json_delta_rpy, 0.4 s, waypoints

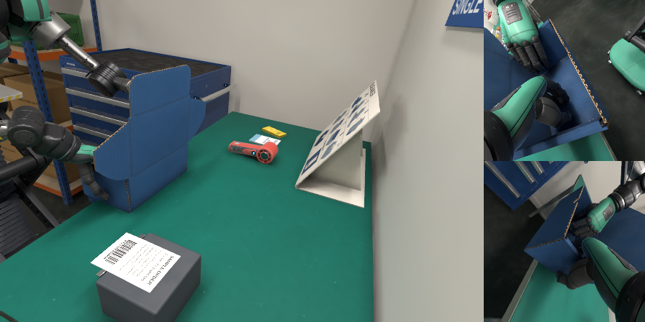R 525 -1 835, 36 -1 -93, 8 100 2, 38, tips 15 29 123, 21 78 125, 4 86 125, -12 93 121, -27 86 110. L 520 165 821, 0 16 -99, -3 99 16, 21, tips 15 -29 124, 21 -65 126, 4 -66 125, -13 -66 122, -28 -68 109. Base. Camera 981 -407 1244, -29 83 -48, 92 37 9

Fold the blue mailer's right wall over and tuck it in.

{"right": {"position": {"x": 2.0, "y": -0.2, "z": -1.2}, "rotation": {"roll": 0.4, "pitch": 0.5, "yaw": 0.2}, "grip": 0.17, "thumb": {"thumb_x": 0.8, "thumb_y": 11.9, "thumb_z": -3.2}, "index": {"index_x": 0.0, "index_y": -9.6, "index_z": -1.4}, "middle": {"middle_x": 0.0, "middle_y": -4.6, "middle_z": 0.0}, "ring": {"ring_x": 0.0, "ring_y": -3.6, "ring_z": 0.0}, "little": {"little_x": 0.0, "little_y": -0.1, "little_z": 0.0}}, "left": {"position": {"x": -1.3, "y": 1.2, "z": -13.6}, "rotation": {"roll": 0.9, "pitch": 0.3, "yaw": 0.0}, "grip": 0.34, "thumb": {"thumb_x": 0.1, "thumb_y": 0.1, "thumb_z": 0.0}, "index": {"index_x": 0.9, "index_y": -21.6, "index_z": 2.2}, "middle": {"middle_x": 0.0, "middle_y": -0.2, "middle_z": 0.1}, "little": {"little_x": -0.1, "little_y": 0.1, "little_z": 0.0}}}
